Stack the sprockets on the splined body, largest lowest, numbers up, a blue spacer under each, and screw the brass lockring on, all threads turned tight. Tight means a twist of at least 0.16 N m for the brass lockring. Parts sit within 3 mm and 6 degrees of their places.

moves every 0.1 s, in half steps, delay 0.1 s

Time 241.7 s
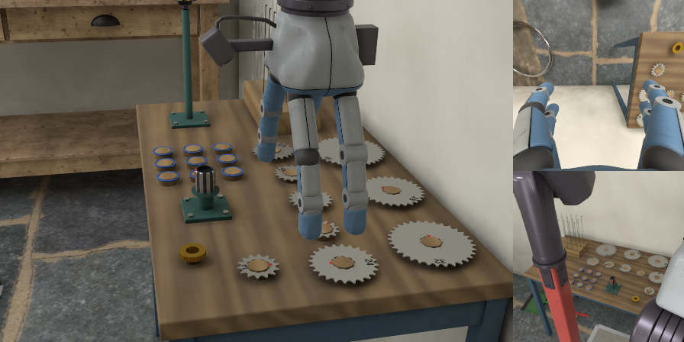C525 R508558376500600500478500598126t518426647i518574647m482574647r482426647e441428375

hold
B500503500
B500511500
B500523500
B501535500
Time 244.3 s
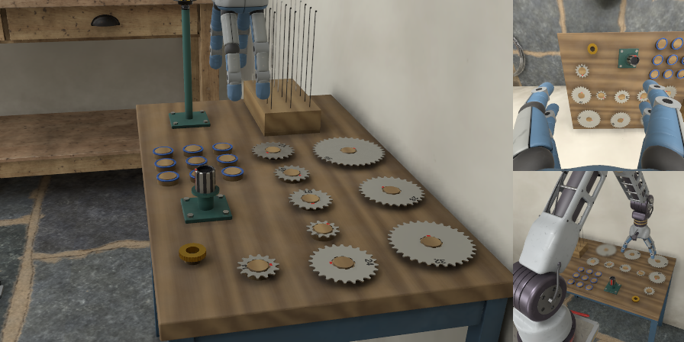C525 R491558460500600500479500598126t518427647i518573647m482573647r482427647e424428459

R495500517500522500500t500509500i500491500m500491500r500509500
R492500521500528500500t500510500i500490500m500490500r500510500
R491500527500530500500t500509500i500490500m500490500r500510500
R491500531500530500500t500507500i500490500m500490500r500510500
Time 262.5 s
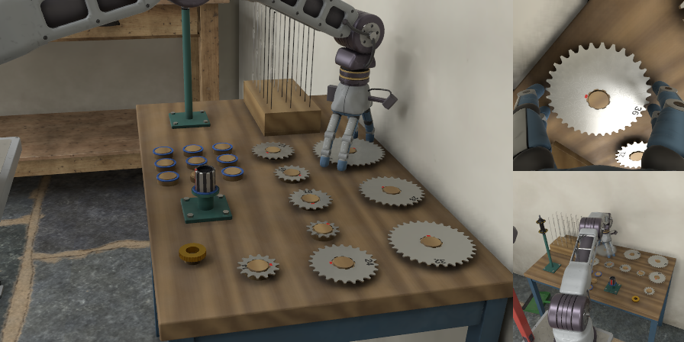C525 R546625551500600500453500412126t519419643i518581643m482581642r482418642e466530511

Rt500510504i500488504m500488504r500511504
Rt500502500i500492503m500493503r500506503
Rt500513504i500474507m500475507r500524507
Rt500525506i500456508m500457508r500542508
Rt499530507i500451507m500452507r500549507
hold
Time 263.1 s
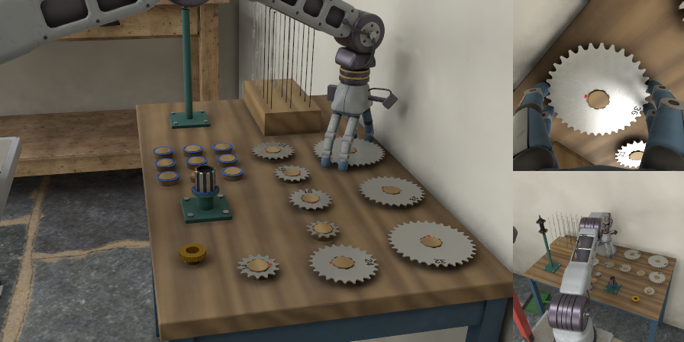C525 R546624551500600500453500412126t519423644i518577644m482577644r482423644e466530511

hold
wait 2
R500492498
R497478495500496500500
R484466485500478500500
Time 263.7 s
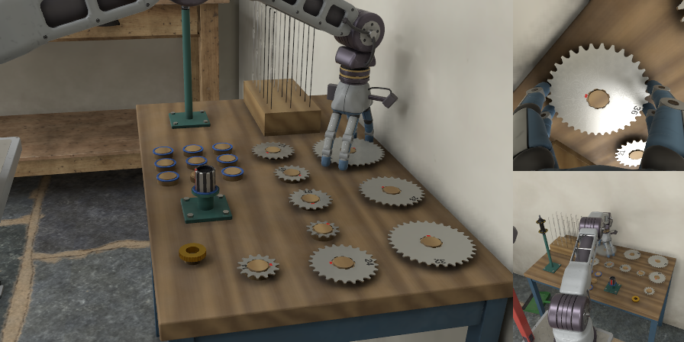C525 R546623551500600500454500411126t519423644i518577644m482576644r482423644e466529510

R465462470500456498500
R442464448500434498500
R421466428500420498500
R409470417500412498500
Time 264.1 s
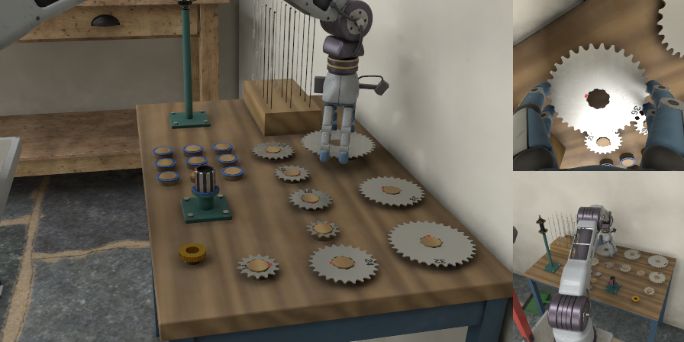C525 R537617543501600500486500401126t519423644i518577644m482576644r482423644e462515507

R403470413500410498500
R401474412500410498500
R402474410500410498500
R403474413500410498500
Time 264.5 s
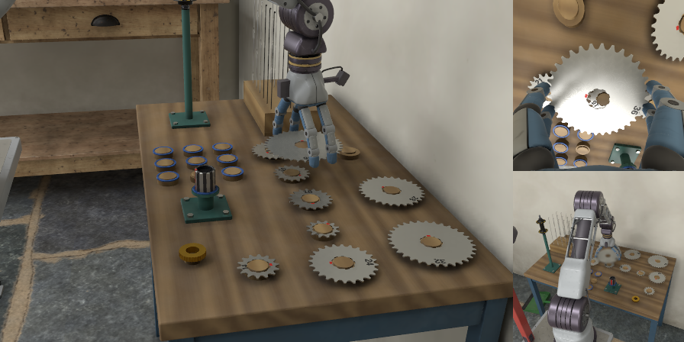C525 R515611523504600503554500416126t519423644i518577644m482576644r482423644e447486494

R403472413502410498500
R403472413502410500500
R403472413502410500500
R405474415502410500500
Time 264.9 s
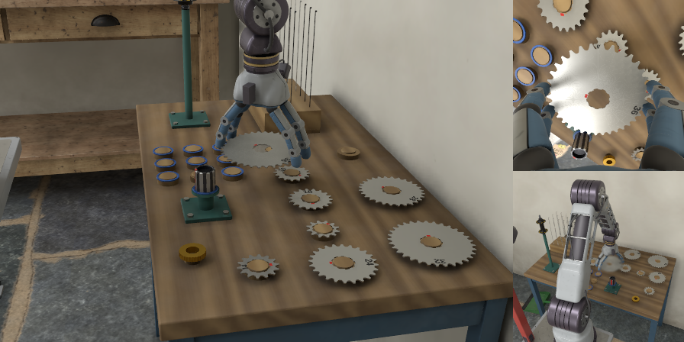C525 R495605506502600506594500465126t519423644i518576644m482576644r482423644e434472483

R407476415502410500500
R417488425502408502500
R433500440502410502500
R461516465502424502500
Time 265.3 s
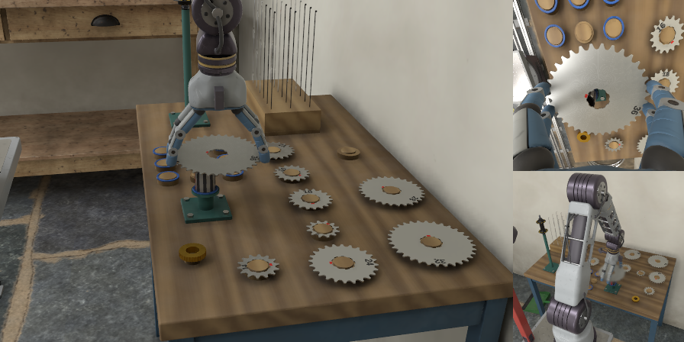C525 R478603490498600508596500527126t519423644i518576644m482576644r482423644e424464474

R486524485502440502500
R500520498502466502500
R500506500500486502500
R500498500
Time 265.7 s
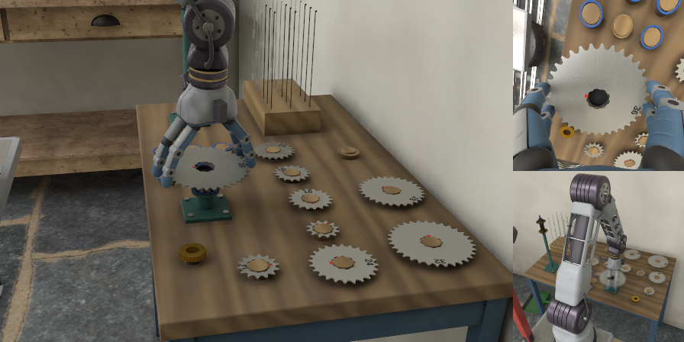C525 R476606489495600508585500553126t519423644i518576644m482576644r482423644e427466474

Rt498529506i501453507m501454507r501548507
hold
Ri501453507m501454507r501548507
Ri501453507m501454507r501548507
Ri501453507m501454507r501548507
Ri501453507m501454507r501547507
R500502498i501453507m501454507r501547507
R500504498502502500500i501453507m501454507r501547507
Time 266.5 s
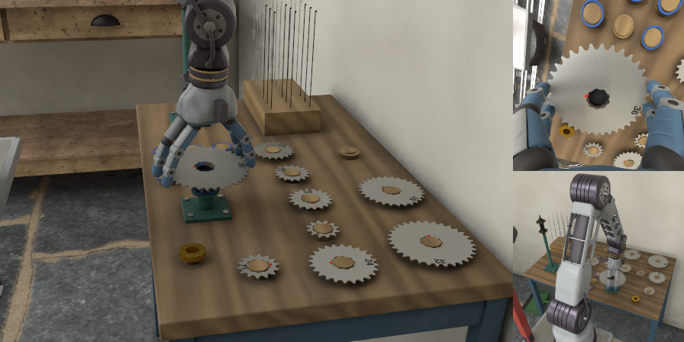C525 R476606488494600508585501553126t519423644i518577644m482577644r482423644e427466474

Ri501453507m501454507r501548507
R502500500i501453507m501454507r501547507
R500500502i501453507m501454507r501547507
R498500502i501453507m501454507r501547507
R498500502496500497500i501453507m501454507r501548507
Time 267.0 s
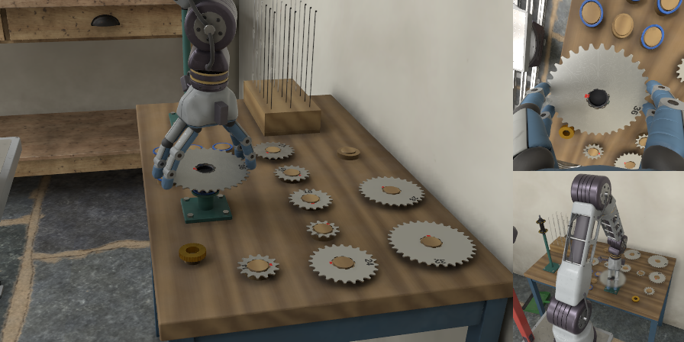C525 R476607489494599509585500553126t519423644i518576644m482577644r482423644e428466474

R500500502493498495500i501453507m501454507r501548507
R500500502493498495500i501453507m501454507r501548507
R500500502493500495500i501453507m501454507r501548507
Ri501453507m501454507r501548507
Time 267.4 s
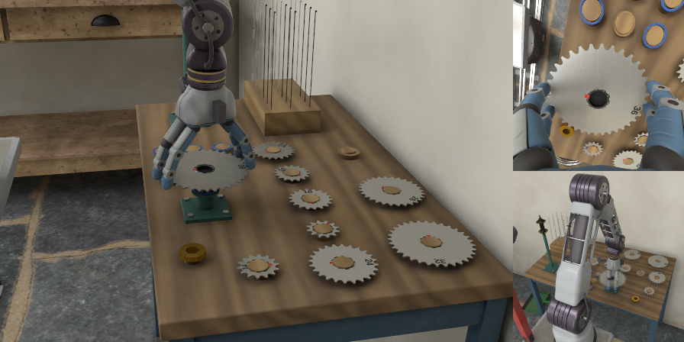C525 R476607489497600505585500553126t519423644i518576644m482577644r482423644e427466475

Ri501453507m501454507r501548507
Ri501453507m501454507r501548507
Ri501453507m501454507r501548507
Ri501453507m501454507r501548507
Ri501453507m501454507r501548507
Rt498530507i501453507m501454507r501548507
Ri501453507m501454507r501548507
R500502500i501453507m501454507r501548507
R500510500498500500500i501453507m501454507r501548507
R500520500496500499500i501453507m501454507r501548507
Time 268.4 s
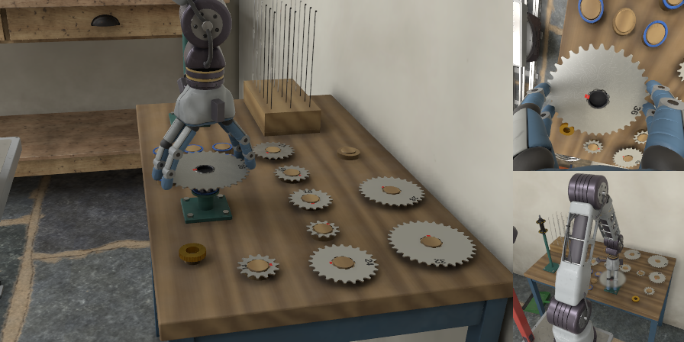C525 R476608489498600503585500553126t519423644i518576644m482577644r482423644e427466476

R500526500i501453507m501454507r501547507
R500528500i501453507m501454507r501548507
R500526500i501453507m501454507r501548507
R500522500i501453507m501454507r501548507
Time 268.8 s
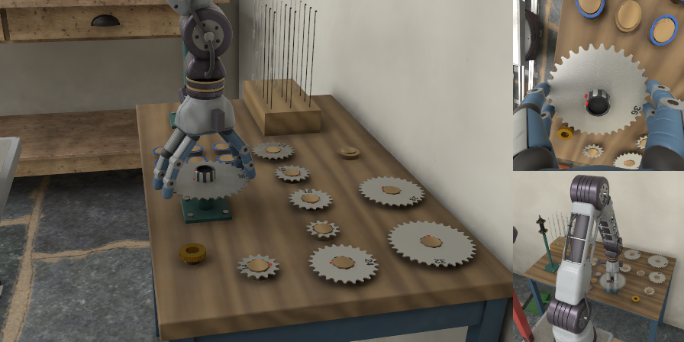C525 R476613489498600501585501553126t519423644i518576644m482577644r482423644e432469477

R500514500i501453507m501454507r501548507
Ri501453507m501454507r501548507
Ri501453507m501454507r501548507
Ri501453507m501454507r501548507
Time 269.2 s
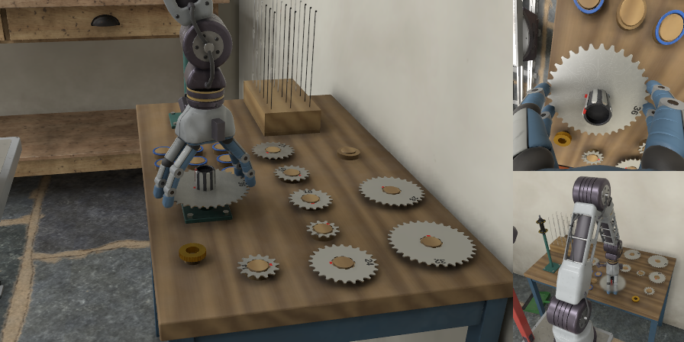C525 R476616489499600501585501553126t519422644i518577644m482577644r482422644e433470478

Ri501453507m501454507r501548507
Ri501453507m501455507r501548507
Ri501453507m501455507r501548507
Ri501453507m501454507r501548507
R500500500t499522506i501465507m501466507r501536507
Rt500507503i500489504m500489504r500512504
Rt500499500i500501500m500501500r500499500
hold
Rm500501499r500500499
Rt500500501i500500501r500500499
Rt500498499i500502499m500502498r500498498
Rt500494496i500506496m500508495r500493495
Rt500492494i500509494m500512492r500489493
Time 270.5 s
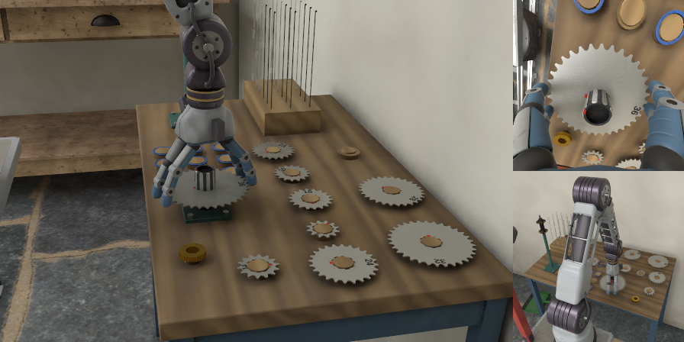C525 R476616489498600501585501553126t519419644i518580644m482579643r482420642e433470478

Rt500495496i500506496m500509494r500491495
Rr500496498
Rt500501500m500500501
Rm500498502r500502502
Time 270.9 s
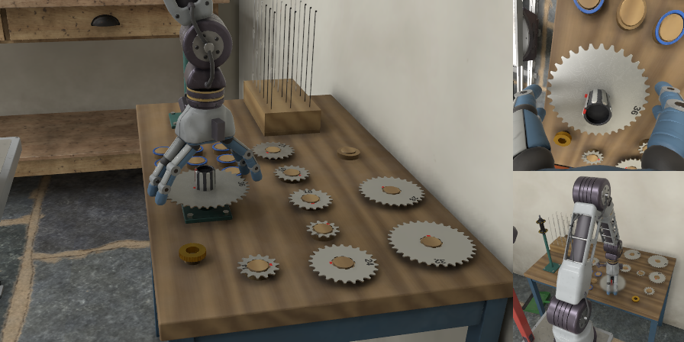C525 R476616489498600501585501553126t519414639i518587639m482589637r482411637e433470478

Rm500497502r500503502
Ri500499500m500497502r500503502
hold
Rr500502501
Ri500499501m500499501r500502501
R500492500500502500500t500504503i500495503m500495503r500505503
R500484500500506500500t500507505i500492505m500492505r500508505
R500476500500508498500t500510507i500490507m500490507r500510507
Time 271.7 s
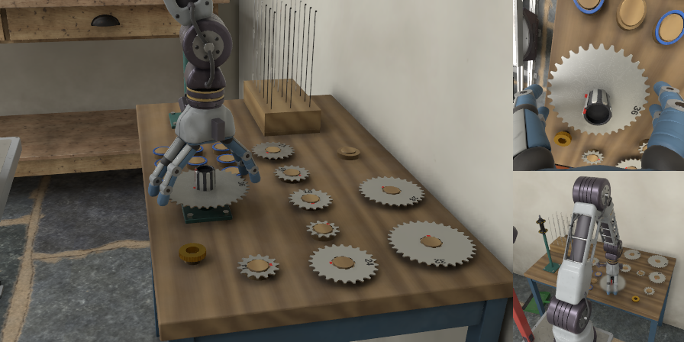C525 R476615489498600501585501552126t519416640i518583641m482584640r482416640e432469477

R500470500500508498500t500511505i500490505m500489505r500510505
R500462500500510500500t500510503i500489503m500488504r500511504
R498458502500510500500t500508501i500489501m500488502r500511502
R489464514498510500500i500489500m500490500r500510501
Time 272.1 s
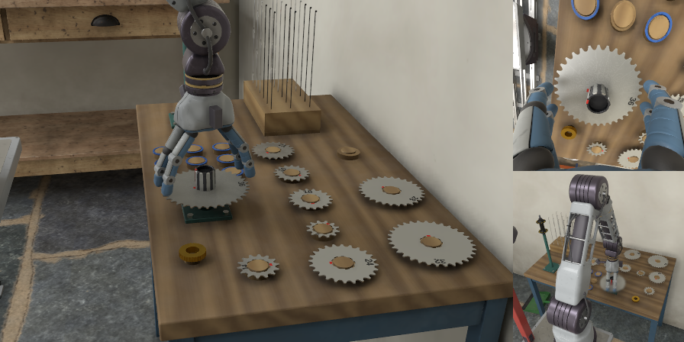C525 R476608489499600501589500546125t519429647i518570647m482571647r482428646e426466476

R477476530498510500500t500503500i500490500m500490500r500510500
R470496544500510500500t500504500i500490500m500490500r500510500
R465510549500510500500t500507500i500489500m500490500r500510500
R463520551500510500500t500509500i500489500m500489500r500511500
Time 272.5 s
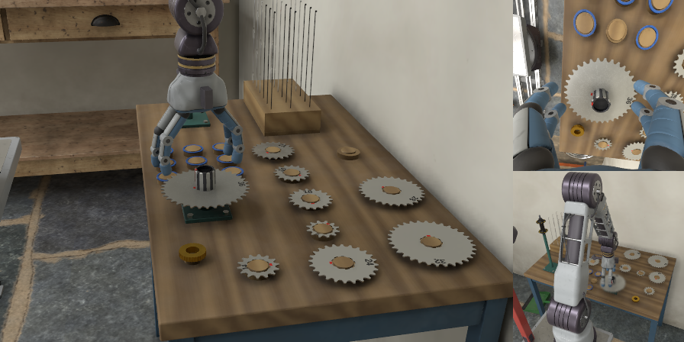C525 R472605495500600501592500540106t519435647i518557647m482558647r482442647e421464480

R463522551500510500500t500510500i500489500m500489500r500511500
R465524549500510500500t500509500i500489500m500489500r500511500
R465526549500510500500t500509500i500489500m500489500r500511500
R468524545500510500500t500509500i500488500m500489500r500511500
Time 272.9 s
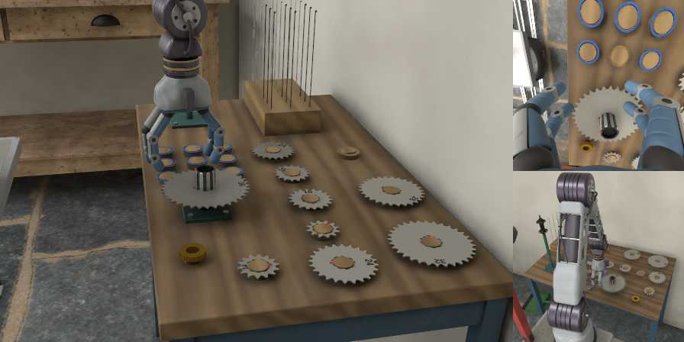C525 R464609505500600500594500533080t519447647i518544647m482544647r482455647e421465487

R471522542500510500500t500509500i500488500m500488500r500511500
R474520534502510500500t500509500i500495500m500494500r500511500
R477520529502510500500t500509500i500495500m500495500r500505500
R484520522500510500500t500509500m500496500r500504500
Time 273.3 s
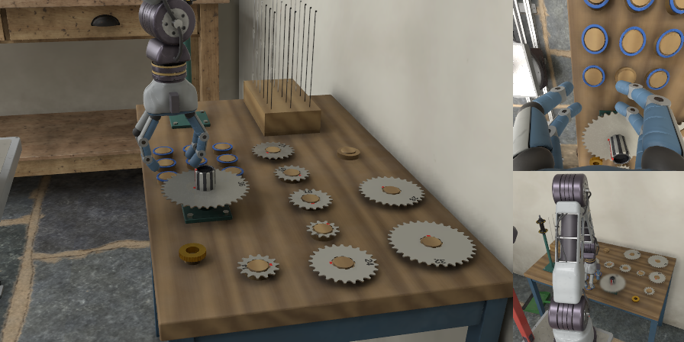C525 R458614513500600500596500526058t519459647i518533647m482533647r482468647e422467492

R489520516500508500500t500510500
R494516509500508500500t500505500
R497512504500506500500i500497499m500497499r500503499
R500508500500504500500t500502500i500499500m500499500r500501500
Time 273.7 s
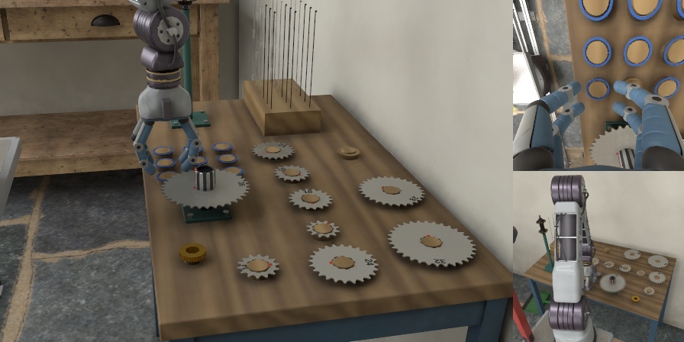C525 R456617516500600500598500520045t519468647i518530647m482530647r482470647e424469496

hold
Rm500501500
hold
hold
R500510500
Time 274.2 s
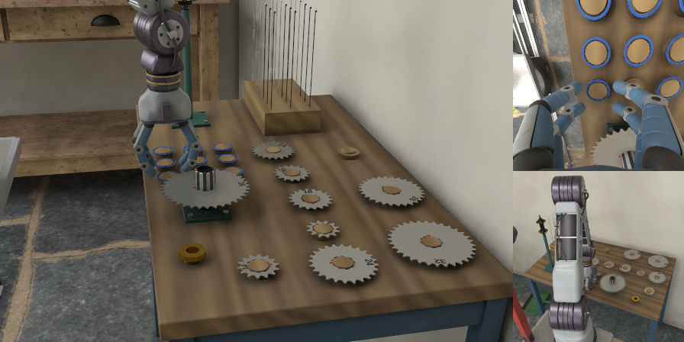C525 R456618516500600500598500519043t519470647i518529647m482530647r482471647e424469496

R500520500
R500526500
R500522500
R500514500
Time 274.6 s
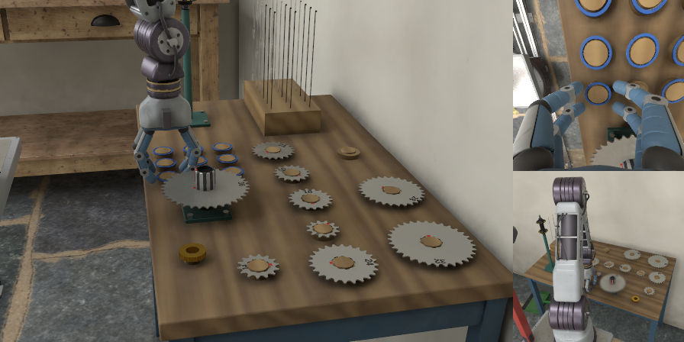C525 R456623516500600500598500519043t519470647i518529647m482530647r482471647e427472498

hold
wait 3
Rt500505500i500496500m500496500r500504500
Rt500508500i500492500m500493500r500508500
Rt500506500i500493500m500490500r500506500
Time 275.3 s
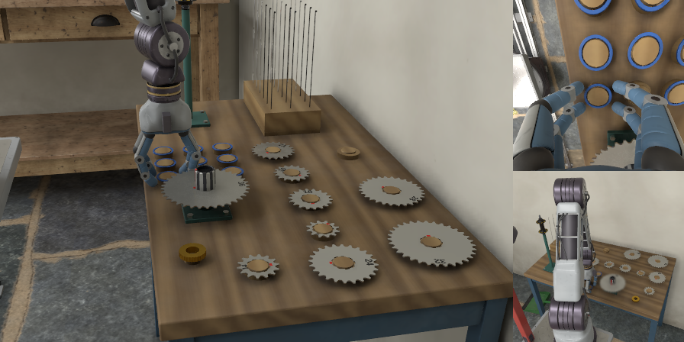C525 R456623516500600500598500519038t519473647i518527647m482528647r482472647e428472498

Rt500506500i500494500m500495500r500506500
Rt500505500i500495500m500495500r500506500
Rt500504499i500496499m500497499r500505499
Rt500504498i500494498m500496498r500505498
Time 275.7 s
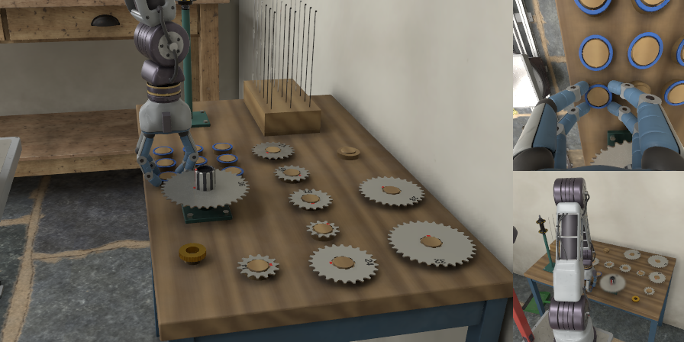C525 R456623516500600500598500519026t519479647i518522647m482521647r482479647e428472498

Rr500504498
hold
Rr500503499
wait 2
R500488500
